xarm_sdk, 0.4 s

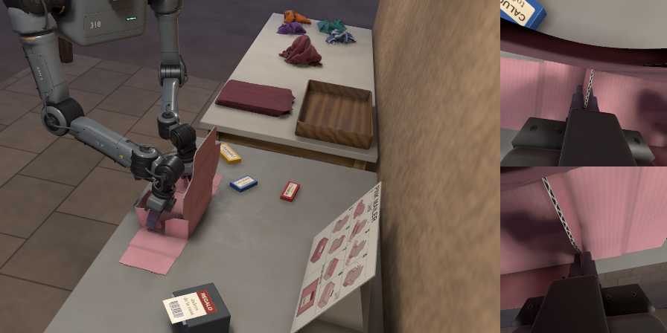R 418 -135 36, -22 -10 -97, 40 -92 0, 7. L 383 108 26, 30 13 -95, 40 -92 0, 6. Base. Camera 1333 -995 1013, -48 71 -51, 78 62 12
right.set_servo_cartesian([417.5, -135.3, 36.2, -179.9, 14.0, 23.7])
right.set_gripper_position(60)
left.set_servo_cartesian([383.4, 108.3, 25.8, 179.9, -18.9, 23.6])
left.set_gripper_position(59)
base.move(0.0, 0.0, 0.0)

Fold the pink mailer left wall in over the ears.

right.set_servo_cartesian([421.6, -132.1, 18.1, -179.7, 24.2, 23.8])
right.set_gripper_position(0)
left.set_servo_cartesian([382.9, 108.1, 25.6, 179.8, -19.1, 23.5])
left.set_gripper_position(0)
base.move(0.2, 0.0, 0.0)
